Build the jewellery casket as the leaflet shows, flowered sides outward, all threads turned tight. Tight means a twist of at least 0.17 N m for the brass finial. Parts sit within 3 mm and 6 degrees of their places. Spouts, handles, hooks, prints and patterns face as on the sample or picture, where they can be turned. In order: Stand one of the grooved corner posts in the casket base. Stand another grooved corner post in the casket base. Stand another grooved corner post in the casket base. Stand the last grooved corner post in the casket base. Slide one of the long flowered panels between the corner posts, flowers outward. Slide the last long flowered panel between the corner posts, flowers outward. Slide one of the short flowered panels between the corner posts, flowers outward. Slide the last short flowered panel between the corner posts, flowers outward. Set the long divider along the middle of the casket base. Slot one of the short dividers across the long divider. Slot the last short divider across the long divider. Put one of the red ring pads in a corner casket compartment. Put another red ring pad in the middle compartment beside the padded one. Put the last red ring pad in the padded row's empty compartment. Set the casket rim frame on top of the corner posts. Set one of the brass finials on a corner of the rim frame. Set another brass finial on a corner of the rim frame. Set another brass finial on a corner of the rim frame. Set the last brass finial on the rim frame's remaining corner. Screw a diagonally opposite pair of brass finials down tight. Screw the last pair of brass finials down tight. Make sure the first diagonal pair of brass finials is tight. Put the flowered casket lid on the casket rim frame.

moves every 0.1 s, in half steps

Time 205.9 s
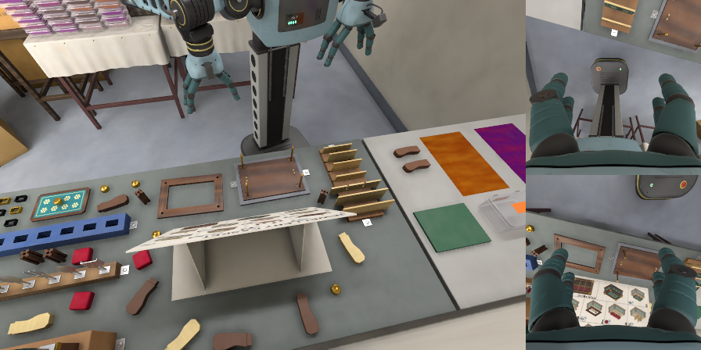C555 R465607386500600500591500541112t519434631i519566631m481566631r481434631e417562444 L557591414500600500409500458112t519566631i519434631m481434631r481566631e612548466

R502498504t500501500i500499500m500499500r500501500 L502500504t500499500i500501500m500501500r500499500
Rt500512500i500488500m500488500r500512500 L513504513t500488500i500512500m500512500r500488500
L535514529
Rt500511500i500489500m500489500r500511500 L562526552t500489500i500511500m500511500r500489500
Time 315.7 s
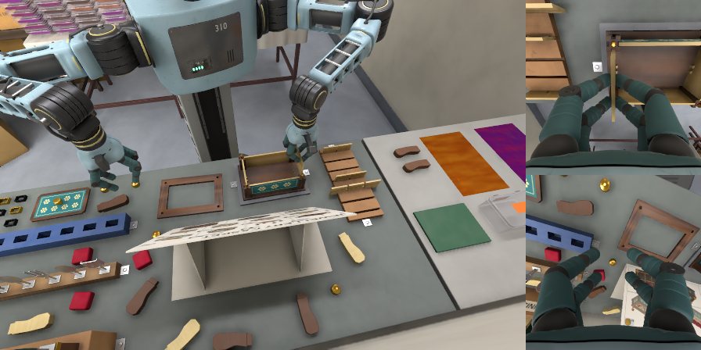C555 R413626334500600500588500548033t519475631i519525631m481525631r481475631e345581368 L528644368501600501402502482000t518507630i519493631m481493631r481507631e572575427

L501514502
L501530502
L501544502
L499546503
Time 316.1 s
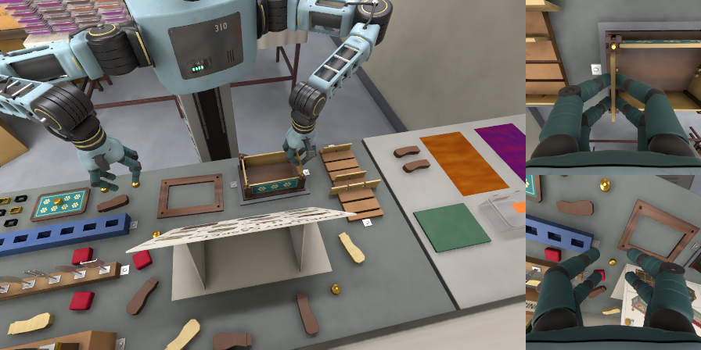C555 R413626334500600500588500548033t519475631i519525631m481525631r481475631e345581368 L528650368501600501402502482000t518507630i519493631m481493631r481507631e572577427

L499542503
L499536503
L501528502t500475484m500539466e496506493
L501520502
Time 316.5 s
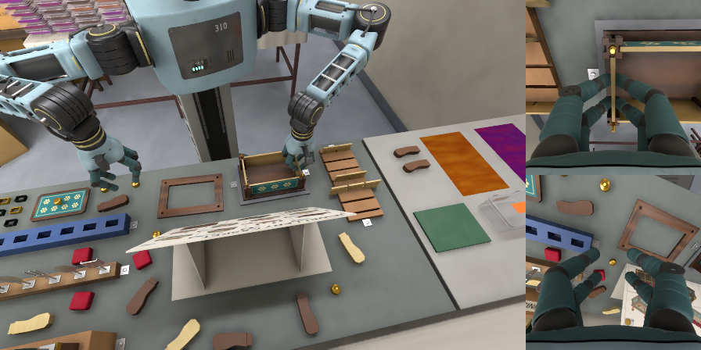C555 R413626334500600500588500548033t519475631i519525631m481525631r481475631e345581368 L528656368501600501402502482000t518507630i519493631m481493631r481507631e572580426

L501510502
hold
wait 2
L501500502t500486493i500522487m500523486r500478487
L501502502t500499500i500499500m500500499r500499500
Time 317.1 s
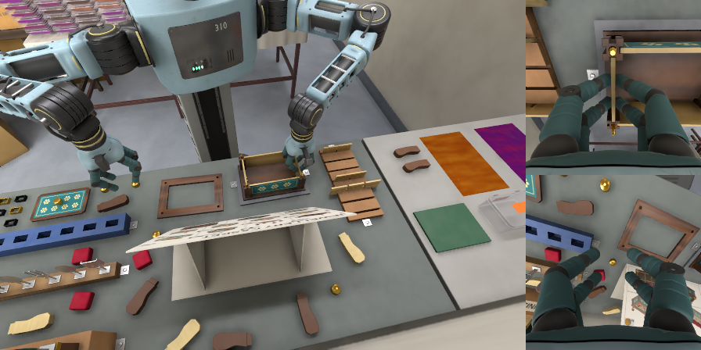C555 R413626334500600500588500548033t519475631i519525631m481525631r481475631e345581368 L528657368501600501402502482000t518507630i519492631m481493631r481508631e572580425

L499500503t500502500i500498500m500498500r500502500
L499496503t500504500i500496500m500497500r500504500
L501476502t500507500i500494500m500493500r500507500
L501454502t500508500i500494500m500492499r500508500
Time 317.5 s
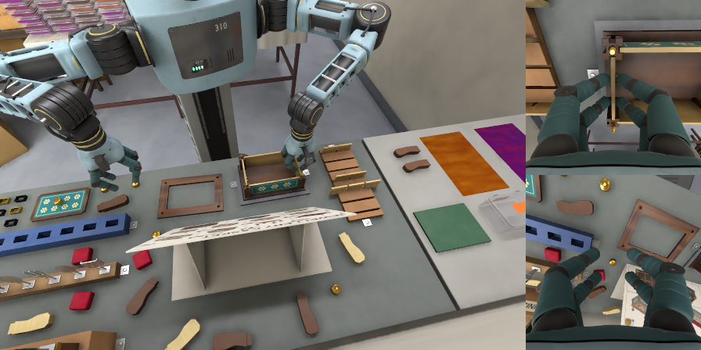C555 R413626334500600500588500548033t519475631i519525631m481525631r481475631e345581368 L528655367501600501402502482010t518513631i519487631m481487631r481513631e572580426

L502440504499500503500t500505500i500496500m500495500r500505500
L502440504497500504500r500502500
L502458504
hold
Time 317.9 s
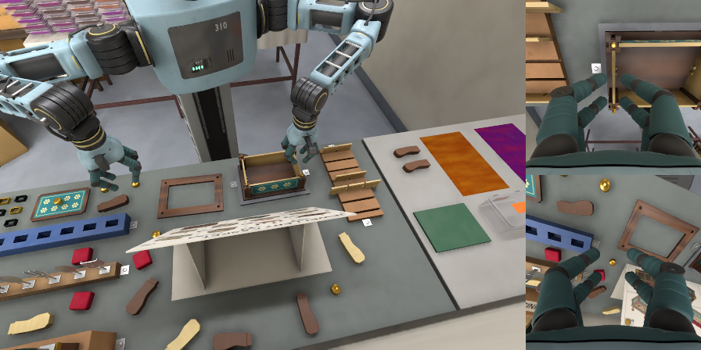C555 R413626334500600500588500548033t519475631i519525631m481525631r481475631e345581368 L528646368500600500402500482016t518516631i519484631m481483631r481516631e573576428

hold
hold
hold
hold
L507474501500494500500
